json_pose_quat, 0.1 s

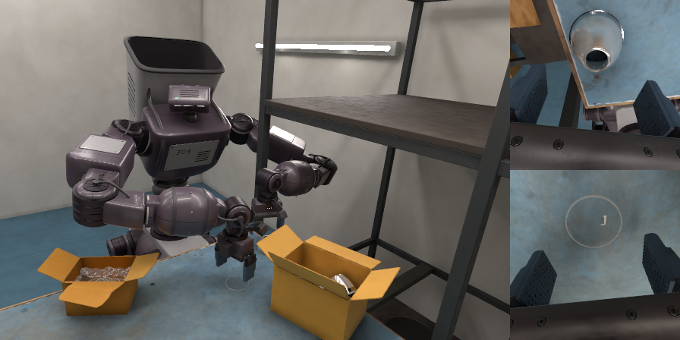R 676 -85 59, 1 1 -100, 97 24 1, 94. L 556 117 75, 0 0 -100, -35 -94 0, 94. Camera 1359 -552 633, -75 57 -32, 59 81 5
{"right": {"position": [0.676, -0.085, 0.059], "rotation": [0.002, 0.616, 0.788, 0.007], "gripper": 0.094}, "left": {"position": [0.556, 0.117, 0.075], "rotation": [0.001, -0.984, 0.179, 0.002], "gripper": 0.094}}

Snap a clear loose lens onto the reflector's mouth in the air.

{"right": {"position": [0.675, -0.078, 0.037], "rotation": [0.002, 0.596, 0.803, 0.006]}, "left": {"position": [0.570, 0.114, 0.048], "rotation": [0.002, -0.989, 0.147, 0.003]}}
